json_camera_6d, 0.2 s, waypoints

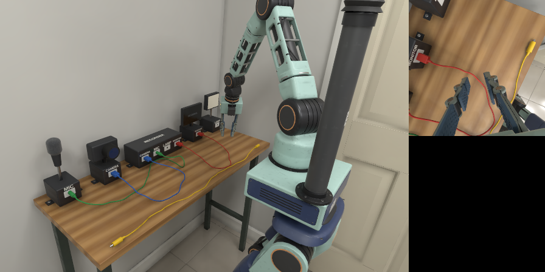R 113 -20 1306, -5 78 62, 100 5 2, 34. Base. Camera 622, 4 -91 -42
{"arm": {"position": [0.113, -0.020, 1.306], "rotation": [0.013, -0.620, 0.785, 0.999, 0.048, 0.021], "gripper": 0.034}, "base": [0.000, 0.000, 0.000]}

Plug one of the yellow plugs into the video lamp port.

{"arm": {"position": [0.167, -0.022, 1.319], "rotation": [0.238, -0.602, 0.762, 0.971, 0.138, -0.194], "gripper": 0.034}, "base": [0.000, 0.000, 0.000]}
